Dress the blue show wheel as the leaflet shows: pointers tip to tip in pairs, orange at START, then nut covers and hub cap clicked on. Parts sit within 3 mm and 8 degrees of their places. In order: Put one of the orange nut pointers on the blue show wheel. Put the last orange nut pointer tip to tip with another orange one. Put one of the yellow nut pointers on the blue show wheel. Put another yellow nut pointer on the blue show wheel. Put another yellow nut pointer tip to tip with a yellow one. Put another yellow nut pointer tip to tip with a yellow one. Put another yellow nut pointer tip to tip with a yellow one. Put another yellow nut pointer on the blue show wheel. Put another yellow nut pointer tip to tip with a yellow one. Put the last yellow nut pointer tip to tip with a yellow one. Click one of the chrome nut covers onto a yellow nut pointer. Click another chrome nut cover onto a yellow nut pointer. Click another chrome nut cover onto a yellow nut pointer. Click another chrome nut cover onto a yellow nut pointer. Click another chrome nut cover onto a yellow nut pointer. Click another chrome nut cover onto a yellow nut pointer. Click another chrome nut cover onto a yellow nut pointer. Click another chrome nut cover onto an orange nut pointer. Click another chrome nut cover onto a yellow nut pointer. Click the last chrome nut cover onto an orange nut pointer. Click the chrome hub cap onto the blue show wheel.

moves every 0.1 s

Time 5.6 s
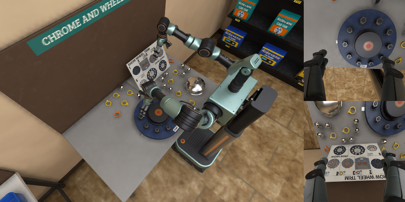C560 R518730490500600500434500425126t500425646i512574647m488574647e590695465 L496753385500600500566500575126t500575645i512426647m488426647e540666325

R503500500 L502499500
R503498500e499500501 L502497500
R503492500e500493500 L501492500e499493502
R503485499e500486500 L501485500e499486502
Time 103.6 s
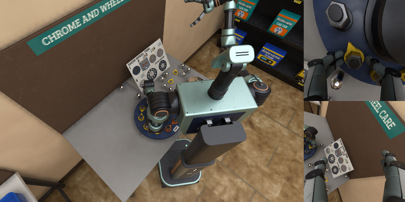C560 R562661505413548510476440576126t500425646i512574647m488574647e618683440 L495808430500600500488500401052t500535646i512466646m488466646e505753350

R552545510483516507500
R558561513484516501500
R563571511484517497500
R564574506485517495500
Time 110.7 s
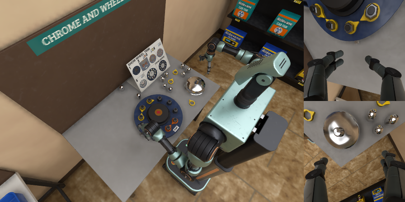C560 R609772495500600500474500597126t500425646i512574647m488574647e672708446 L486782347473594522554533423052t500535646i512466646m488466646e558752284

B485476585
B485477582
B485478579
B485478578
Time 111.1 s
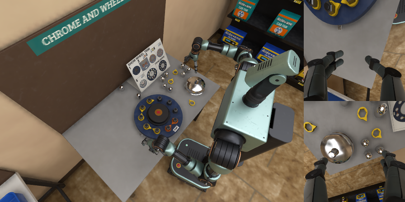C560 R579772495500600500451500587126t500425646i512574647m488574647e652708463 L497782321469594514572533439052t500535646i512466646m488466646e582752278

B487480573
B488481568
B488482566
B488483560
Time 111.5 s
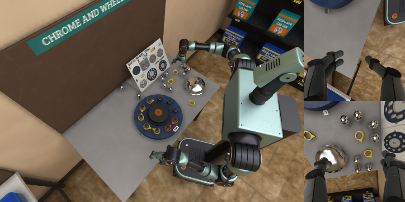C560 R555772489500600500434500575126t500425646i512574647m488574647e633708473 L510782302466594507583533455052t500535646i512466646m488466646e603752277

B490485554
B491487548
B492490540
B493491534
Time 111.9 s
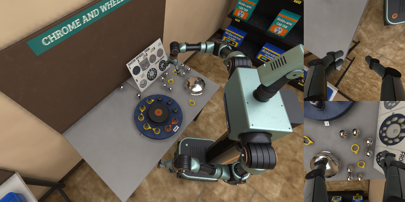C560 R539772482500600500424500565126t500425646i512574647m488574647e618708478 L523781291466594502589533468052t500535646i512466646m488466646e617752280

B495493527
B496495520
B498497513
B499498505
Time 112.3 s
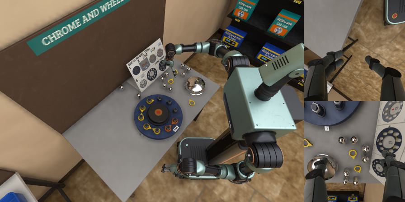C560 R533772478500600500420500560126t500425646i512574647m488574647e612708479 L528782286465594500590533473052t500535646i512466646m488466646e623752281

hold
hold
hold
R504504501500509500500t500504500i500496500m500496500
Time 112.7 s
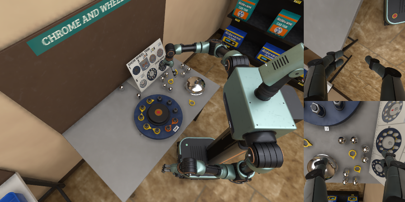C560 R533772478500600500420500560126t500425646i512574647m488574647e612708479 L528782286466594500591533474052t500535646i512466646m488466646e624752281

R507511504500519500500t500512500i500488500m500488500
R511519507500530500500
R514524510500539500500t500510499i500489499m500490499
R516527511500543500500t500507500i500489500m500489500
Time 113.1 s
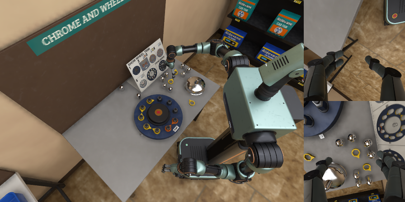C560 R536780482501600499452501588106t500437646i512561647m488561647e615708479 L528782286466594500591533474052t500535646i512466646m488466646e624752281

R515527511501544500500t500506500i500489500m500489500
R515528510501545500500t500506500i500488500m500488500
R513528509501544501500t500506500i500490500m500490500
R511527506500541501500t500507500i500495500m500495500
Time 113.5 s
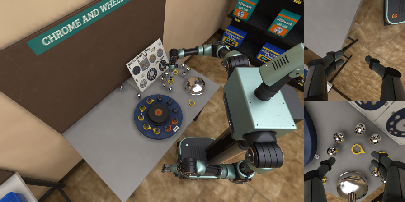C560 R542792486500600500516500599085t500445646i512547647m488547647e618711477 L528782286466594500591533474052t500535646i512466646m488466646e624752281

R507523504500534500500t500508500i500497500m500496500
R504519501500523500500t500503500i500499500m500499500
R501515499501512500500t500504500i500493500m500493500
R501508499501505500500t500501500i500499500m500499500
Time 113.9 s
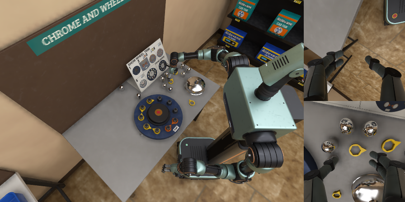C560 R544801488500600500550500587075t500451646i512544647m488544647e618718473 L528782286466594500591533474052t500535646i512466646m488466646e623752281

Rt500504500
Rt500509499i500495499m500495499
Rt500502500i500501500m500501500
hold
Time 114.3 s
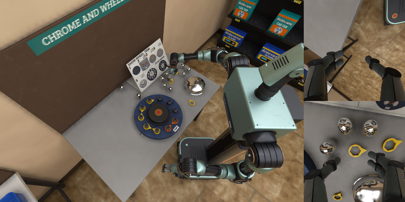C560 R544802488500600500551500586065t500458645i512540646m488540646e618719473 L528782286466594500591533474052t500535646i512466646m488466646e624752281

Rt500498500
Rt500499500
hold
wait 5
R502508501
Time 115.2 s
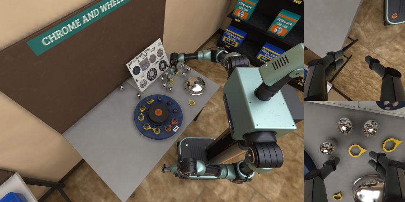C560 R544802488500600500551500586070t500455646i512543647m488543647e618719473 L528782286466594500591533474052t500535646i512466646m488466646e624752281

R503518503
R503523504
R503524503
R502523500
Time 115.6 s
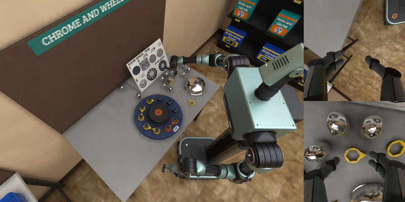C560 R545813489500600500551500586071t500455646i512543647m488543647e616725468 L528782286466594500591533474052t500535646i512466646m488466646e624752281

R501518499
R501512499
R501507499
R501503499
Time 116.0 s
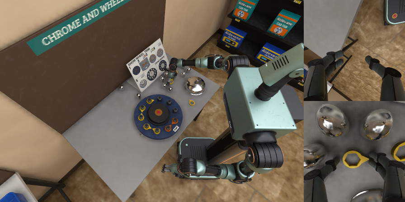C560 R545818489500600500551500586070t500455646i512543647m488543647e614729464 L528782286465594500591533474052t500535646i512466646m488466646e624752281

R501501499
hold
hold
Rt500508500i500492500m500492500
Rt500512500i500488500m500488500
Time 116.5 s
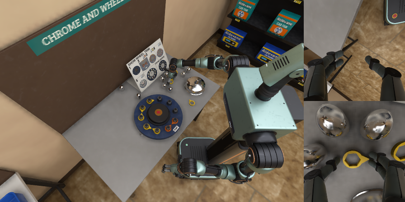C560 R545818489500600501551499586065t500458646i512541647m488541647e614729464 L528782286466594500591533474052t500535646i512466646m488466646e624752281

Rt500512500i500488500m500488500
Rt500503500i500498500m500498500
Rt500508498i500495499m500494499
Rt500511498i500492499m500492499
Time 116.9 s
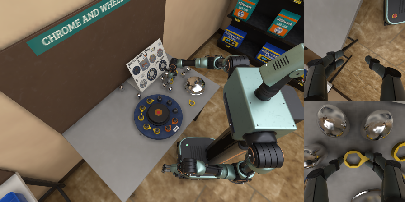C560 R545818489500600500551500586050t500467645i512533646m488534646e614729464 L528782286466594500591533474052t500535646i512466646m488466646e624752281

R502496500500497500500t500511498m500491499
R502486499500493500500t500510498i500490499m500490499
R503475498500483500500t500510498
R504469496500469501500t500511498
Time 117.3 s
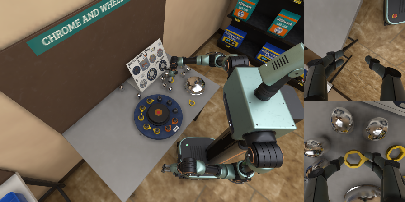C560 R546811489500600501534499594047t500468645i512532646m488532646e617726467 L528782286466594500591533474052t500535646i512466646m488466646e624752281

R504468494499459500500
R503468490499455500500
R501470486500454500500
R500473481500454500500
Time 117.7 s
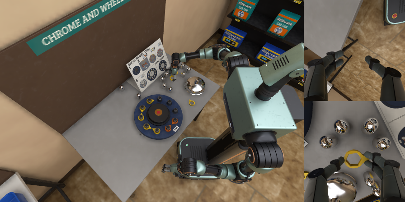C560 R546799485499600501468499595047t500468645i512532647m488532647e621714475 L528782286466594500591533474052t500535646i512466646m488466646e624752281

R500477477500454499500
R499483473500455499500
R498488470500454500500
R497493470499454500500
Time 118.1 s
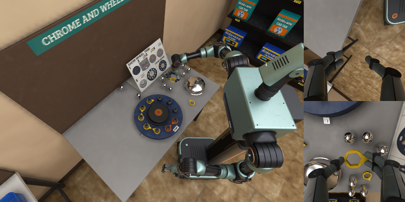C560 R545792473500600501415499553047t500468645i512532647m488532647e622711477 L528782286466594500591533474052t500535646i512466646m488466646e624752281

R497496470499454500500
R496498470500454500500
R496499469500453500500
R496499470500454500500
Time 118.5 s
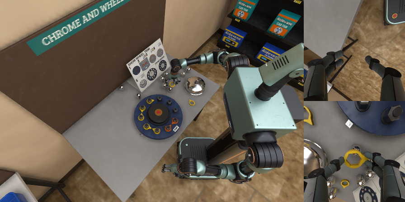C560 R543792460500600500401500487047t500468645i512532647m488532647e622721471 L528782286466594500591533474052t500535646i512466646m488466646e623752281

R496499470500453500500
R496499470500452500500
R496499470500453500500
R496499470501452500500
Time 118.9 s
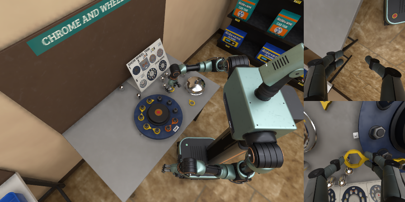C560 R541792448500600500433500426047t500468645i512532647m488532647e620732461 L528782286466594500591533474052t500535646i512466646m488466646e624752281

R496499471501453500500
R496499471500453500500
R496499470500453500500
R497500470500453500500
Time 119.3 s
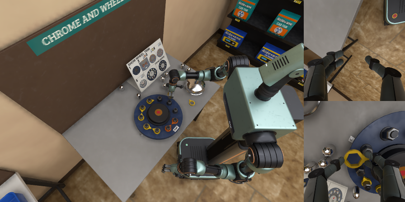C560 R539792435500600500497500400047t500468645i512532647m488532647e618742447 L528782286466594500591533474052t500535646i512466646m488466646e624752281

R497500472500456500500
R498500475500461500500
R498503481500470500500
R499507488500481500500
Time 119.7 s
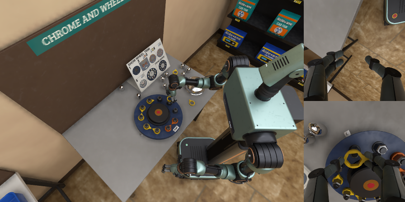C560 R538793426500600500546500411047t500468645i512532647m488532647e616749433 L528782286466594500591533474052t500535646i512466646m488466646e624752281

R501507495500490500500
hold
R501500500
hold
hold
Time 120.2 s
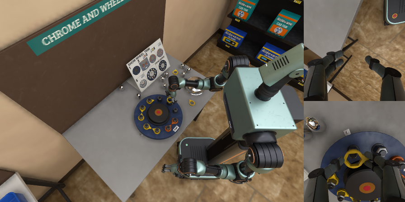C560 R538795425500600500551500414047t500468645i512532647m488532647e616749430 L528782286466594500591533474052t500535646i512466646m488466646e624752281

hold
hold
hold
R501500501
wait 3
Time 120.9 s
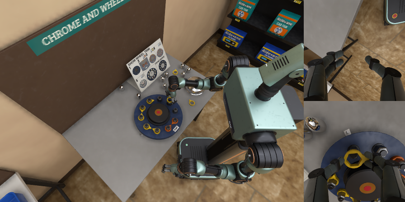C560 R538795425500600500551500414047t500468645i512532647m488532647e616749431 L528782286466594500591533474052t500535646i512466646m488466646e624752281

R501501501500502500500
R501504502500504500500
R501509502
R501512501
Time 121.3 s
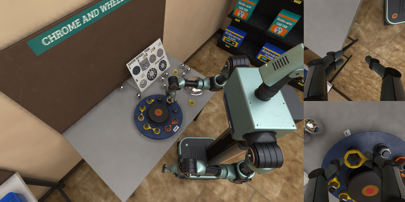C560 R538798426500600500548500412047t500468645i512532647m488532647e616749431 L528782286466594500591533474052t500535646i512466646m488466646e624752281

R501513500
R501513500
R501514499
R501516500
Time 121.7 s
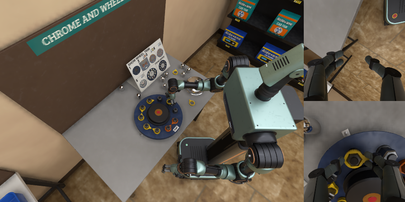C560 R538804426500600500548500412047t500468645i512532647m488532647e617750429 L528782286466594500591533474052t500535646i512466646m488466646e624752281

R500515500
R501511500t500507499i500493499m500492499
R501505500t500502500i500498500m500497500
R501501500t500499500i500501500m500501500
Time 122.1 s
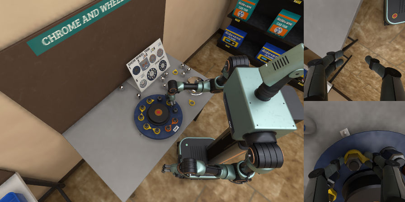C560 R538808426500600500548500412048t500467646i512532647m488533647e617750427 L528782286466594500591533474052t500535646i512466646m488466646e624752281

Rt500498500i500502500m500502500
Rt500497500i500504500m500504500
Rt500496500i500505500m500505500
Rt500495500i500507500m500506500
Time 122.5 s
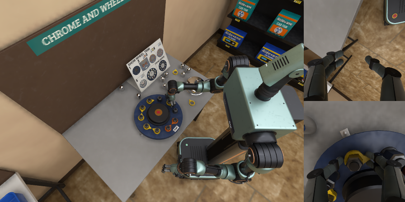C560 R538809426500600500548500412056t500463646i512536647m488537647e617750427 L528782286466594500591533474052t500535646i512466646m488466646e623752281

R501499500t500496500i500506500m500506500
Rm500503500
Ri500501500m500499500
Rt500499500i500499500
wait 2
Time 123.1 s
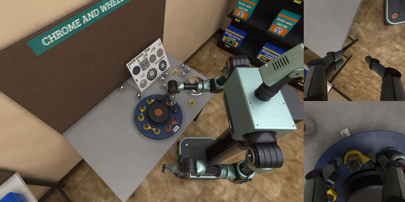C560 R538809426500600500548500412062t500460646i512540647m488539647e617750427 L528782286466594500591533474052t500535646i512466646m488466646e624752281

R501487500t500504500i500495500m500495500
R502474500500501500500t500503500i500498500m500498500
R505462500500508500500t500512498i500491499m500491499
R512458501500515500500t500503500i500498500m500498500
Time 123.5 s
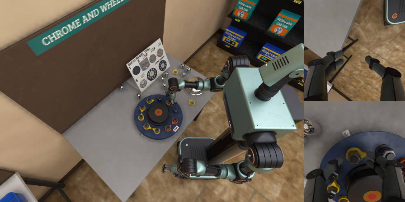C560 R538799426500600500544500410054t500465645i512536646m488535647e617749431 L528782286466594500591533474052t500535646i512466646m488466646e624752281

R528469503500522500500t500511498i500491499m500491499
R544489504500527500500t500496501i500501501m500502501
R552498505500530500500i500502500m500502500
R552499506500530500500
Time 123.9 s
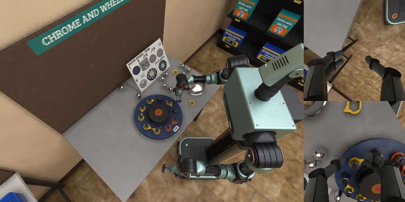C560 R554791428499600501508501400049t500467645i512533647m488533647e632742444 L528782286466594500591533474052t500535646i512466646m488466646e624752281

R553500506499530500500i500502500
R551500505499530500500m500501500
R550500504499530499500
R546501504499528499500
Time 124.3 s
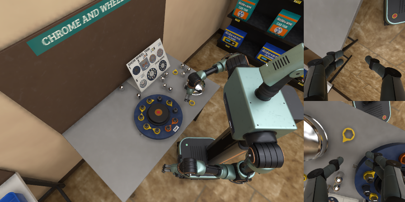C560 R576791430499600501465500406053t500464646i512535647m488534646e646719465 L528782286465594500590533474052t500535646i512466646m488466646e623752281

R535512502499526500500
R520523500500522500500
R510524500500515500500
R504518499500508500500
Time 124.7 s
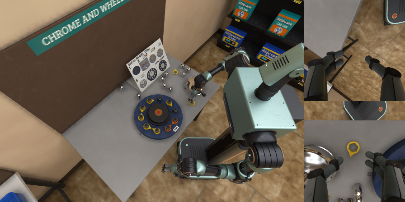C560 R586799431500600500437500422053t500464646i512535647m488534646e653714465 L528782286466594500591533474052t500535646i512466646m488466646e623752281

R500511500
hold
R500500500
hold
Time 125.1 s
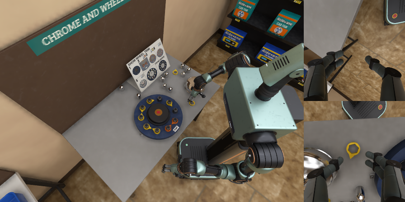C560 R586802431500600500435500424053t500464646i512535647m488534646e655717461 L528782286465594500591533474052t500535646i512466646m488466646e623752281

hold
R503508499
R505518499
R505524499500499500500
